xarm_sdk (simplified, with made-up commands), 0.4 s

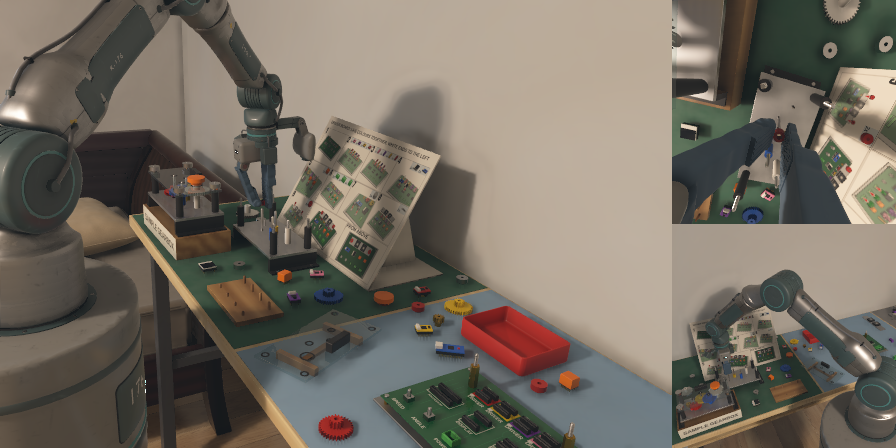R 336 582 904, 5 2 -100, 91 41 6, 12. Base. Camera 355 -786 1363, 10 93 -35, 100 -9 5
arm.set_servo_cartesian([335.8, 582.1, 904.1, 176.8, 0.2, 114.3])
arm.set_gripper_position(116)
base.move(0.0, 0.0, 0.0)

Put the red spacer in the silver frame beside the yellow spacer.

arm.set_servo_cartesian([335.7, 580.8, 893.8, 175.9, 0.2, 114.2])
arm.set_gripper_position(88)
